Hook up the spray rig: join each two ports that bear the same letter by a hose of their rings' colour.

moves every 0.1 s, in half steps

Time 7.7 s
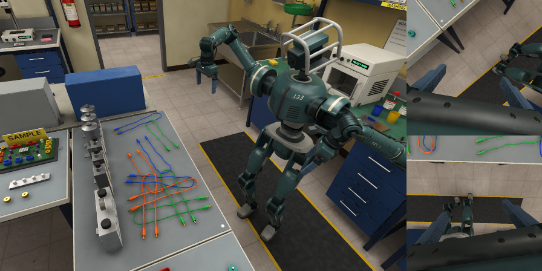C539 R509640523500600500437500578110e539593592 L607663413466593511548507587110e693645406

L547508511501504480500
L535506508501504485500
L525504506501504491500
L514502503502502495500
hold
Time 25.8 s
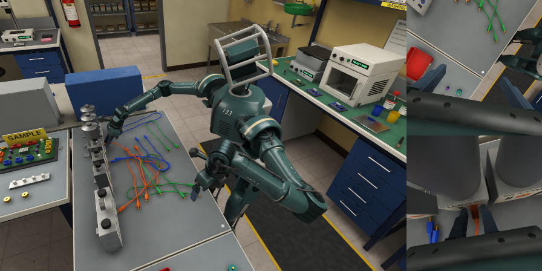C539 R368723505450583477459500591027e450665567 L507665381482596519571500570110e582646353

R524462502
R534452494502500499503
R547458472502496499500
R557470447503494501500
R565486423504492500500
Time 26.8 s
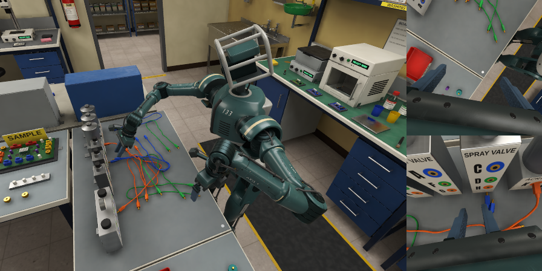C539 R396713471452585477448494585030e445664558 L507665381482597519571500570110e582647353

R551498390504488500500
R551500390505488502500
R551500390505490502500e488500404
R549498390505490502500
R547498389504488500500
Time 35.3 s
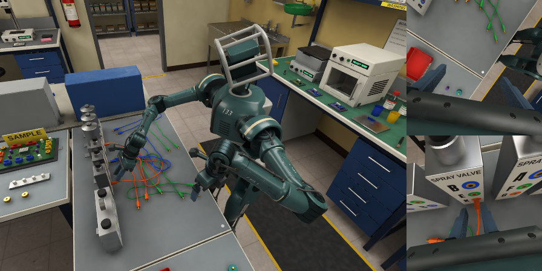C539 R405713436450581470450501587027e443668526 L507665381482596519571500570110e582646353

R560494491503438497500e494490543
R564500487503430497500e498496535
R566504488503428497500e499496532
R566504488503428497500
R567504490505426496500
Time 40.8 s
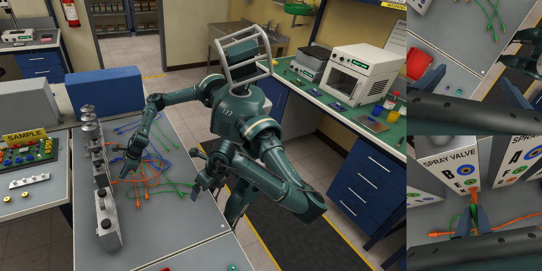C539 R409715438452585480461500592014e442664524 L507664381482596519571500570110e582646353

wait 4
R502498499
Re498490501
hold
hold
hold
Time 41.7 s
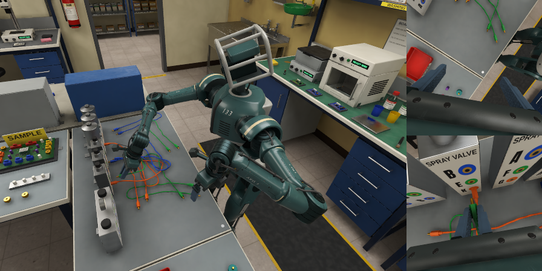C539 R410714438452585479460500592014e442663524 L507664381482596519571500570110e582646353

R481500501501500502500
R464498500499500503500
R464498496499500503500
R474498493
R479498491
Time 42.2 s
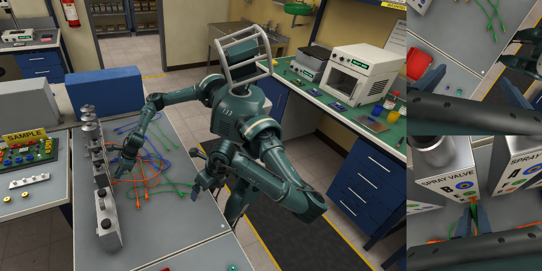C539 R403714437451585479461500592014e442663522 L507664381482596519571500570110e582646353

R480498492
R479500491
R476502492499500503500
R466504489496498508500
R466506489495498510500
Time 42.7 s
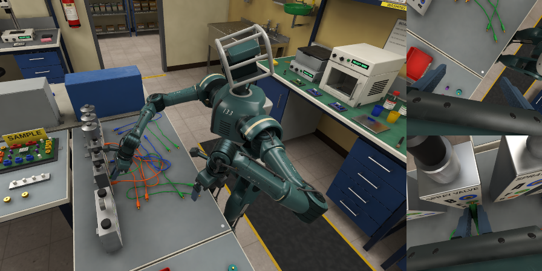C539 R400714435450584479460500592014e442663520 L508664381482596519571500570110e582646353

R462502489500502500500
R458500485506506487500
R461502487501504497500
R464504488491500516500
R479504495491500516500
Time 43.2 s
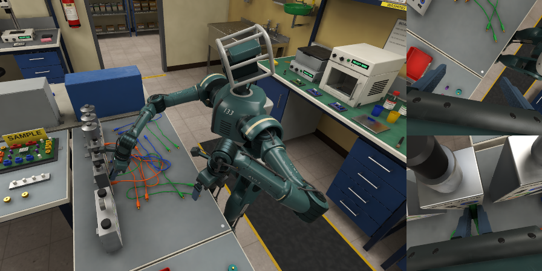C539 R399714435454587481461499592014e443663517 L508664382481596519571500570110e582646353

R494502502495500508500e495498517
R497502503
hold
R496502501
hold
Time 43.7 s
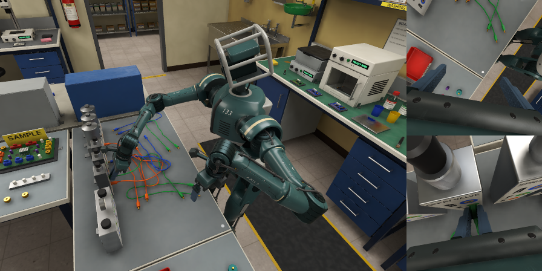C539 R399714435452585479460500592014e442662519 L507664381482596519571500570110e582646353

R496502501499500503513
R498502501501500502500
R500502500500500500500
hold
R502496499500500500500
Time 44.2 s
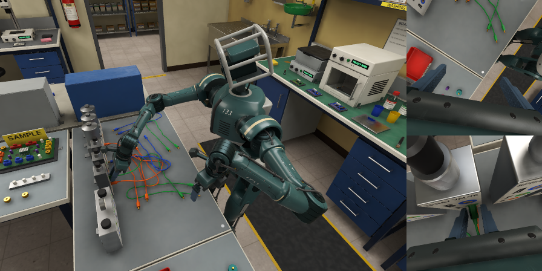C539 R399714435452585479460500592027e442662519 L507664381482596519571500570110e582646353

R504488500
R510476505
R516462515
R519454529
R509460554501502497500
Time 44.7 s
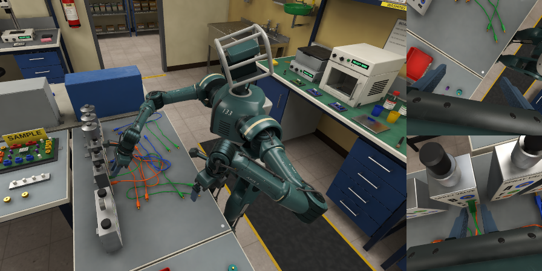C539 R402707438452585479460500592027e441659523 L507664381482596519571500570110e582646353

R497474578e492480576
R481492599501502497500
R469504607501502497500
R455514608501502497500
R446524601501502497500
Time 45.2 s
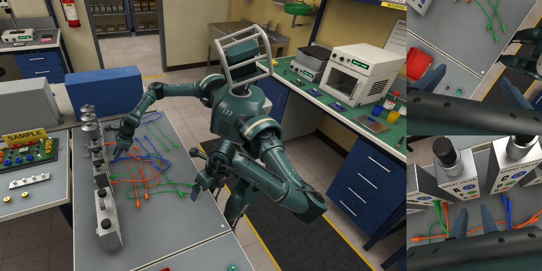C539 R396705462453586481462500592027e441658545 L507664381482596519571500570110e582646353

R439534589
R439536571502502499500e509502537
R453530551e505500519
R467520533500502500500
R485512516
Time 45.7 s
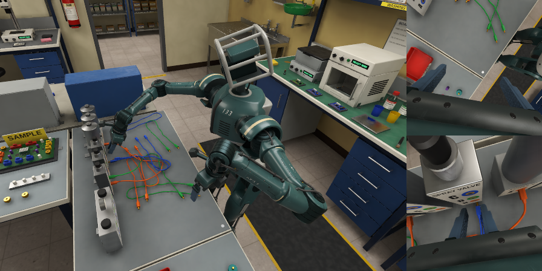C539 R383712479454587482463499593027e444659555 L507664381482596519571500570110e582646353

hold
hold
hold
R497516497500502500496
R493534494500504500500
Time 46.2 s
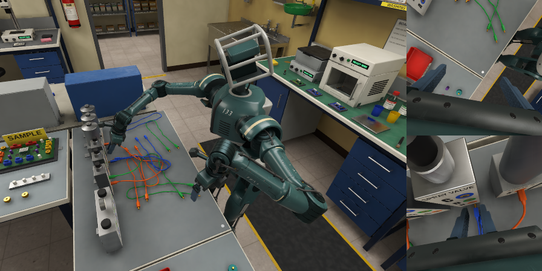C539 R382715480453587483464500593023e444660555 L507664381482596519571500570110e582646353

R493552492500506500500
R492558490500506500500
R493558494500504500500
R495548498
R499540498498502501500
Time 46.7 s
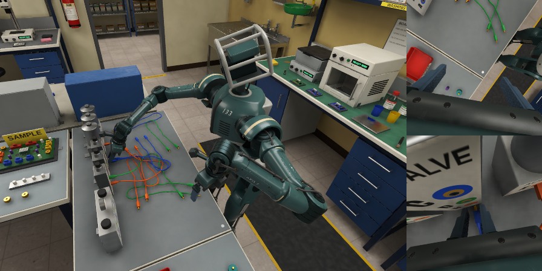C539 R380729478453587484468500595023e444666550 L507664381482596519571500570110e582646353

R501532497
R503520497
R506508493
R514502491
R520502491
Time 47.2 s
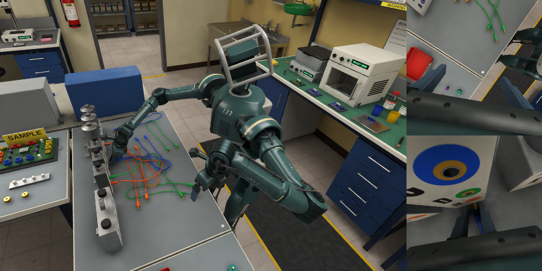C539 R382732476453587484468500595023e444669549 L507664381482596519571500570110e582646353

R519504495
R513506500
R505506502
hold
hold
R503504501501500497477
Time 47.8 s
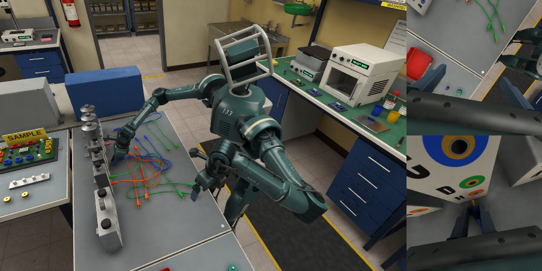C539 R384733476452586484468500595023e444669550 L507664381482596519571500570110e582646353

hold
hold
hold
hold
hold
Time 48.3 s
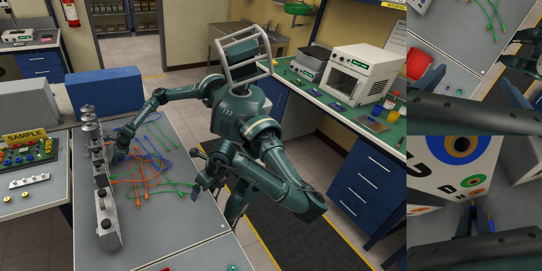C539 R384733476453587484468501595012e444669549 L507665381482596519571500570110e582646353

hold
R501488502e496488501
R500470500e495480504
R499440496e494470507
R501424497
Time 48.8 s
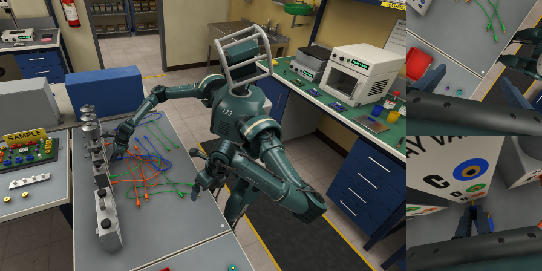C539 R384724476453587484468500595012e444666550 L507664381482596519571500570110e581647353

R511416500
R528418500
R556426501
R583438499500498500500
R604456500e507482531
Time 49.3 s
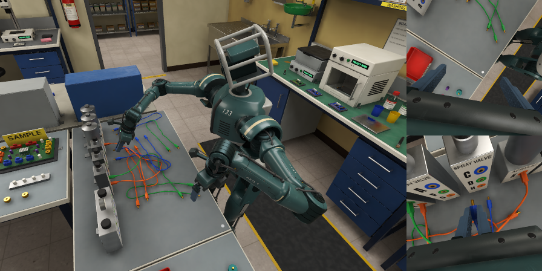C539 R398706476453586483467500594012e444658556 L507664381482596519571500570110e582646353

R616466498499498498500e506484521
R623480487499496498500e501488508
R618488474499496498500e494498485
R597492450501494497500
R567492426501494497500
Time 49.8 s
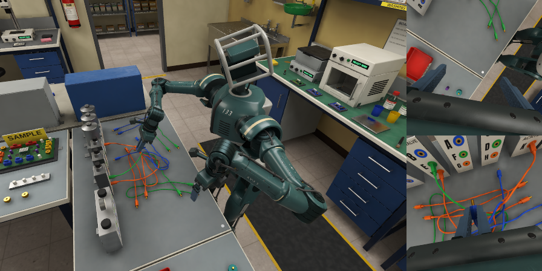C539 R426701469454587482463500593012e443657555 L507664381482597519571500570110e582646353

R525492406
R484492393500496500500
R452494394500496500500e491490405
R438498401498496501500
R436506424498496501500
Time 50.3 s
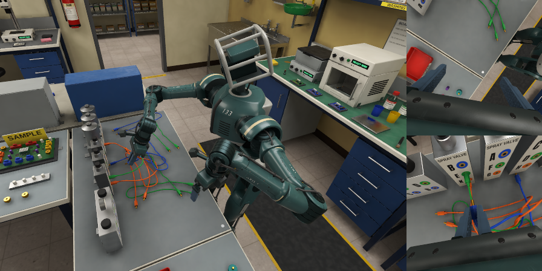C539 R418700443455587481460500592012e440656531 L507664381482597519571500570110e582646353

R443514444
R457516469
R473512484
R485506495
R495502498
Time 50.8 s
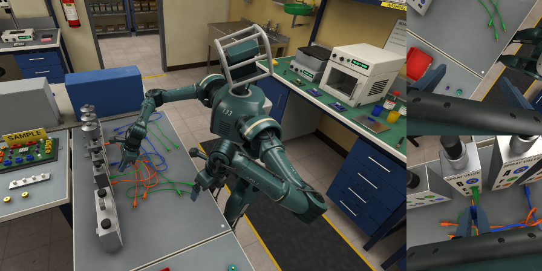C539 R410703438455587480460500591012e441657523 L507664381482596519571500570110e582646353

hold
hold
R480500499498502505500
R461498497497504510500
R460500496
R472500493
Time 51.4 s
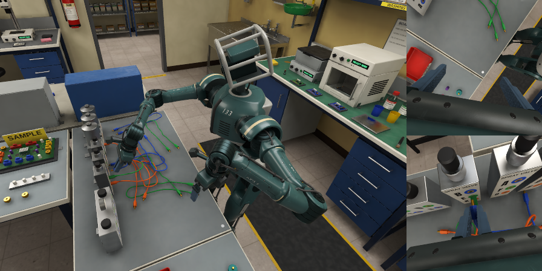C539 R404703437451585480461500592012e441658522 L507664381482596519571500570110e582646353

R479498491498500501500
R482498492
R485500493
R486500492
R487500494
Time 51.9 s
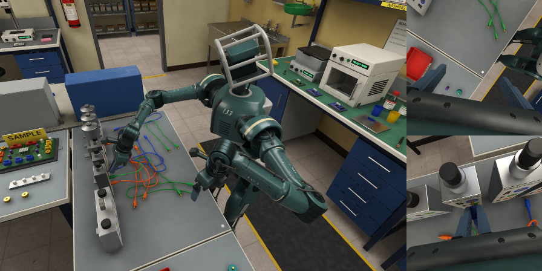C539 R400703435451585479461500592012e441658520 L508664381482596519571500570110e582646353

hold
hold
hold
hold
R478502491496498508500e500494500
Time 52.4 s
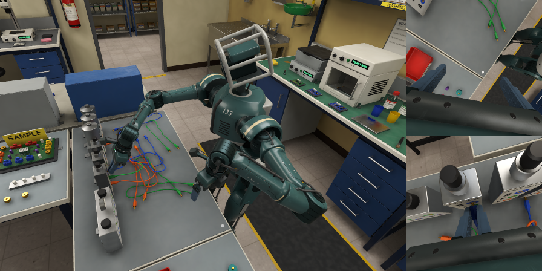C539 R400703435451585479461500592012e441658520 L507664381482596519571500570110e582646353

R464502483494498513500
R460498483500502500500
R460496483505506485500
R460498483499504496500
R462500484491500516500
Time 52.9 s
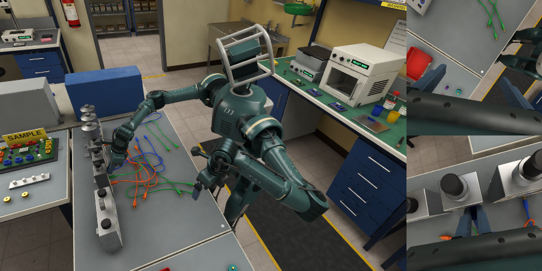C539 R398703434456588483462499592012e442656515 L509664382481596519571500570110e582646353

R479500491
R497498499493500511500
R500498500497500503500
hold
R499498498
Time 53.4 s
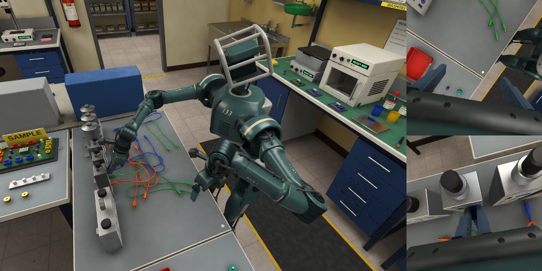C539 R398703434451585479461500592012e441657519 L507664381482596519571500570110e582646353

hold
R499498498498500501515
R499500498500500500500
hold
hold
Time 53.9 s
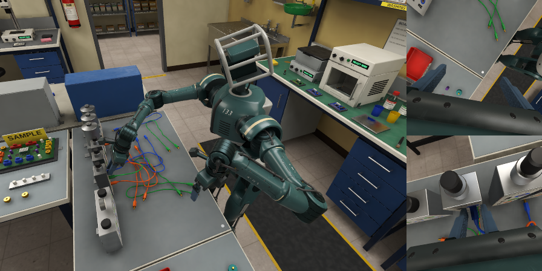C539 R398703434451585479461500592027e442657519 L507664381482596519571500570110e582646353

hold
R505490502
R512478504
R523460504500496500500
R533454503500488500500
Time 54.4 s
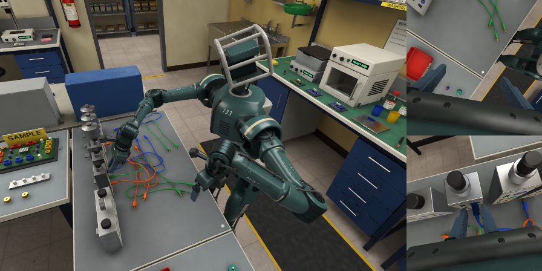C539 R401698435451585479460500592027e441655520 L507665381482596519571500570110e582646353

R545464494501472497500e495480521
R557482481501454497500e496488523
R561500469501442497500e498502518
R563512462501434497500e500510511
R562520460501430497500
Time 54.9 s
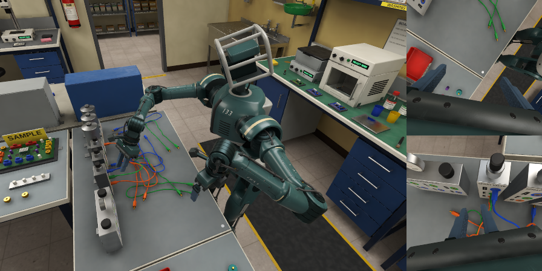C539 R415694429465585462426500567027e440654525 L507664381482596519571500570110e582646353

R559526459501430497500
R547534455502430499500
R538546452502430499500
R524558451502434499500
R514564452502438499500
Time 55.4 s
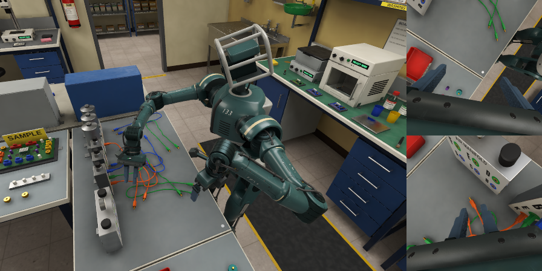C539 R427704417494586450401500511027e442661519 L507664381482596519571500570110e582646353

R508554463500452500500
R506536476500468500500
R502516489501484502500
hold
hold
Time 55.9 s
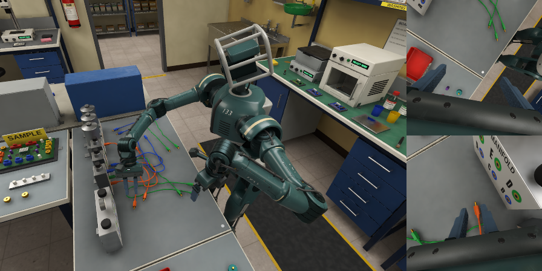C539 R428713411507587451401500485027e445665511 L507664381482596519571500570110e582646353

hold
hold
hold
R498500501
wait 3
R500518500500500500496
R502538499500498500500
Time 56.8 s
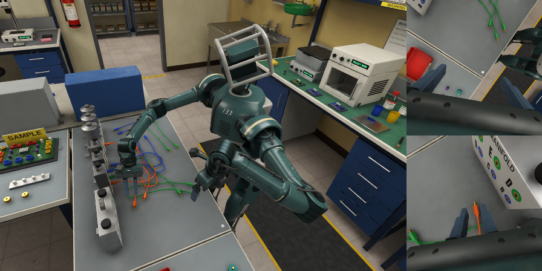C539 R428715412507587451401500486023e445666511 L507664381482596519571500570110e582646353

R504558499
R503564497499498498500e510524492
R504566499499498498500
R502556499500498500500
R502544499
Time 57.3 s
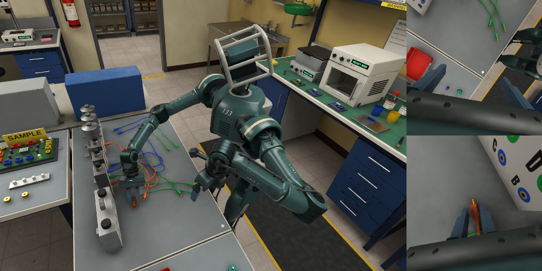C539 R428731411509587451401501484023e448673509 L507664381482596519571500570110e582646353

R500530500
hold
R500508500
hold
R500508500500500500477
hold
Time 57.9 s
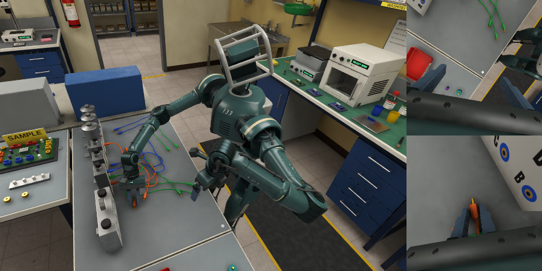C539 R428733411508586450401500484018e449674508 L507664381482596519571500570110e582646353

hold
hold
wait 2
R500492500
R500474500500500500500
R499446498
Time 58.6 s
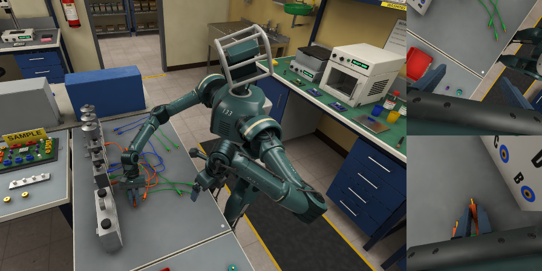C539 R429731411508586450401500484014e448674509 L507665381482596519571500570110e582646353

R501426502
R505418507499504498500
R511418517499508498500e479460529
R526426537500516500500e475460554
R540436558500526500500
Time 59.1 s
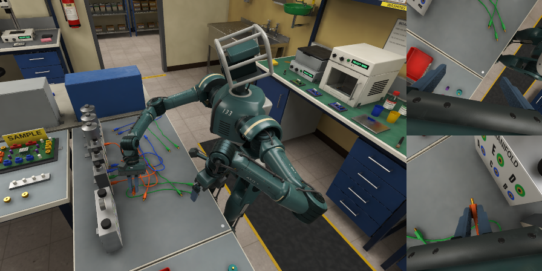C539 R431710415505586449401500490014e443664516 L507665381482596519571500570110e582646353

R550452578500536500500
R553464591501542497500
R545480599501550497500
R529490602502556499500
R500496598502562499500
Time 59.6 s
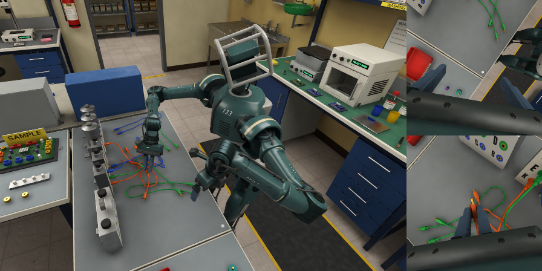C539 R443702438485586451405500530014e441660539 L507664381482596519571500570110e582646353

R467498589502566499500
R431500572502564499500
R407502555500560500500e504492522
R390510538501554502500e501494508
R384520528501548502500e500504494
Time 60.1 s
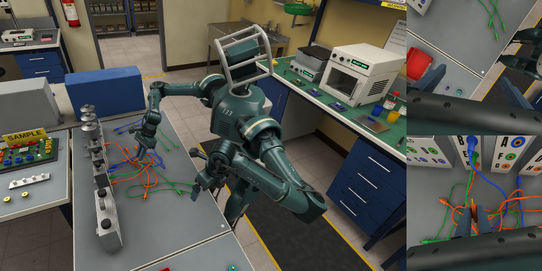C539 R424702456462586466434501575014e442659549 L507664381482596519571500570110e582646353

R390538519502542499500e499512485
R400550513500536500500
R424558507501526502500
R446562505501516502500
R473560501501508502500
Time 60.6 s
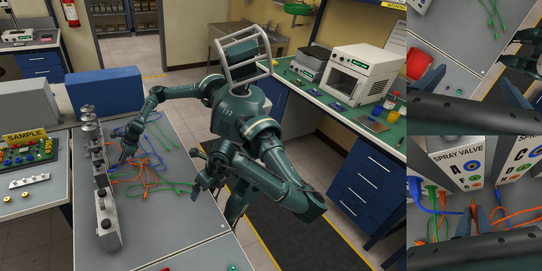C539 R402715459455587479458500591014e442664544 L507664381482596519571500570110e582646353

R492556501
R501544502
R501532502
R500516500
hold
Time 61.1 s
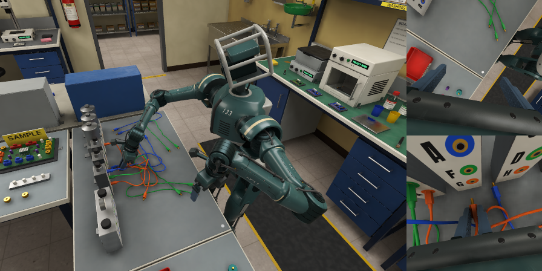C539 R400724459454586480460500592014e443669543 L507664381482596519571500570110e582646353

hold
hold
R481496501499500503500
R464492500498500505500
R463494497
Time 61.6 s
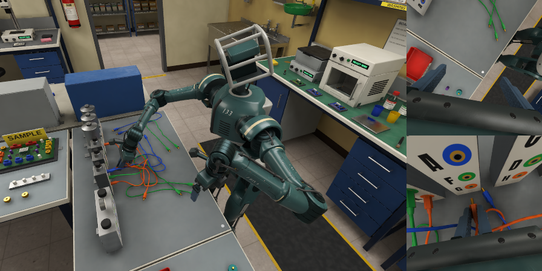C539 R397724459453586479460500592014e443668542 L507664381482596519571500570110e582646353

R474498493e497490491
R479500491
R482500492
R482500492
R483498494
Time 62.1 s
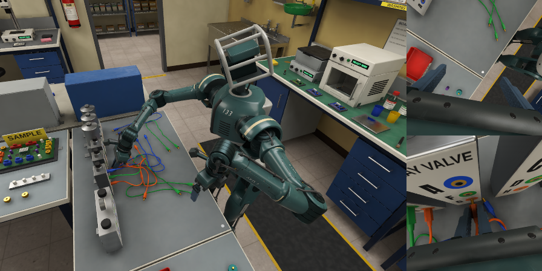C539 R392723457453586479460500592014e442667539 L507664381482596519571500570110e581647353

R485500493499500503500
hold
hold
hold
hold
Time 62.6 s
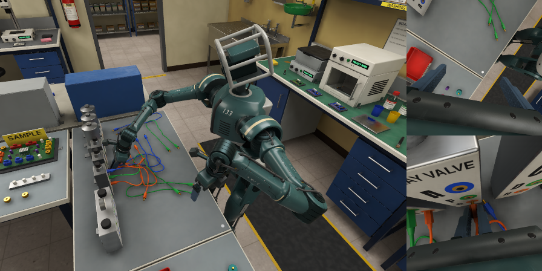C539 R391723457452586479460500592014e442667538 L508664381482596519571500570110e582647353

hold
R477500489495496508500
R462500484494496513500
R455498482500500500500
R453494481504506488500
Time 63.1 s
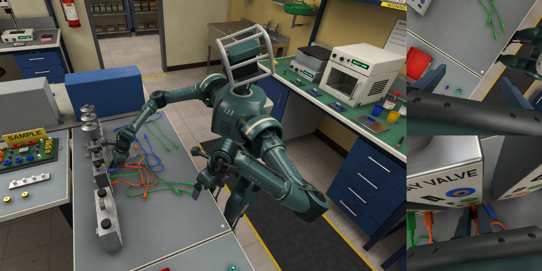C539 R389723456455587480460500591013e442668536 L508664382481596519571500570110e582647353

R453496481498504501500
R463500486491498521500
R481500494
R500500500493498511500
R503500501
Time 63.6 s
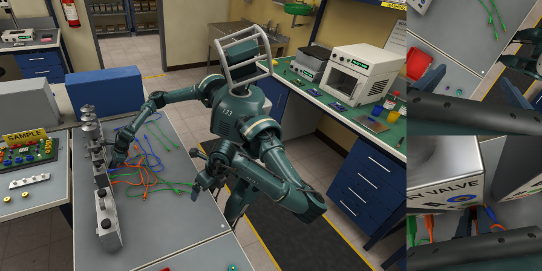C539 R389723456453586479459500591012e442667537 L507665381482596519571500570110e582647353

R503498501497500503500
hold
hold
R502500499500500500515
R499500498
hold
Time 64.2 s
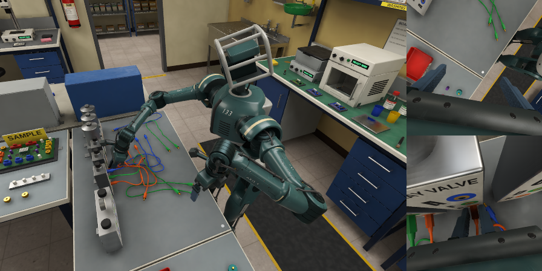C539 R389723456453586479459500591025e442668537 L507664381482596519571500570110e581647353

R500498500
R505490502
R510478505498498501500e497484514
R513462512495498498500
R513456519492496495496
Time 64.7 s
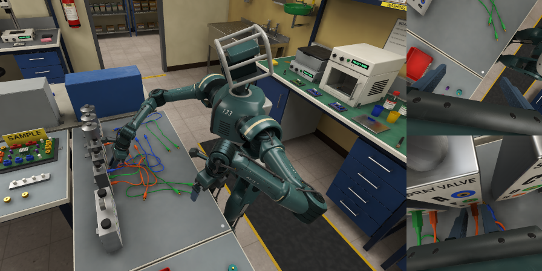C539 R390719457453585477459502591027e442665540 L507664381482596519571500570110e582646353

R501468527483492487500
R486486533472488483500
R479500531472488483500
R480504522480490486500
R488504509489494493500
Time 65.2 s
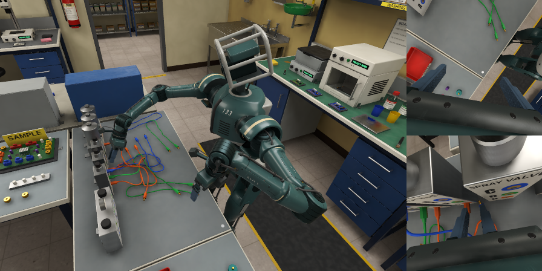C539 R388715464467584457452524584023e444665552 L507664381482596519571500570110e582646353

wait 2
R500500500500500500500
R500500500
hold
R500502500500500500504
R501514502
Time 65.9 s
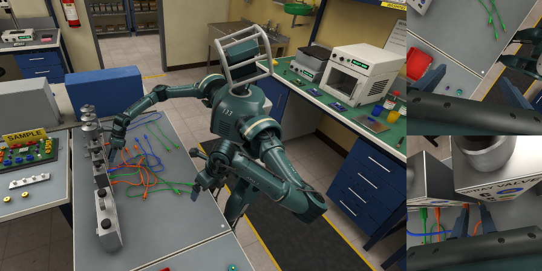C539 R387715464468583455452526584027e444666553 L507664381482596519571500570110e582646353

R499528503
R499540503
R501546502
R501546502
R500542500
